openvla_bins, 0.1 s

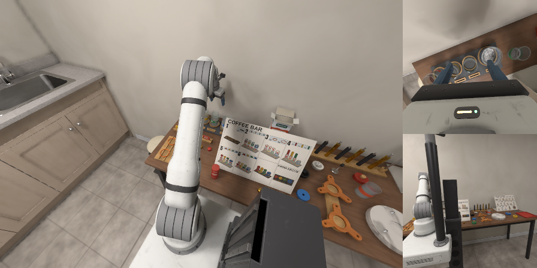R 106 -216 951, 25 48 84, 77 43 -47, 82. Base. Head -66 47. Camera 757, 0 -68 -73

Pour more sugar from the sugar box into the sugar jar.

141 131 124 129 138 138 189 128 128 128 128 128
